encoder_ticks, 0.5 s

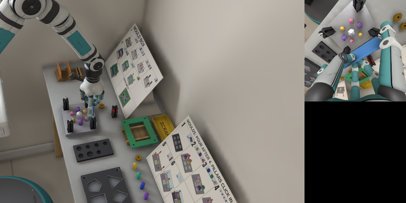R joints -11 33 116 0 31 15, 519 94 140, 0 0 -100, 100 -8 0, 2, tips 0 -8 146, 94 -31 144, 6 8 147, -6 8 147, -89 -29 145. Torso joints 780. Base. Camera 204 -952 1335, 36 60 -72, 92 -36 15
1920,2427,3367,2054,2395,2221,2,0,-8,146,94,-31,144,6,8,147,-6,8,147,-89,-29,145,780,0,0,2048

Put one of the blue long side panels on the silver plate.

1922,2447,3363,2064,2381,2209,0,0,10,135,93,-31,144,-4,-5,137,4,-5,137,-90,-29,145,780,0,0,2048
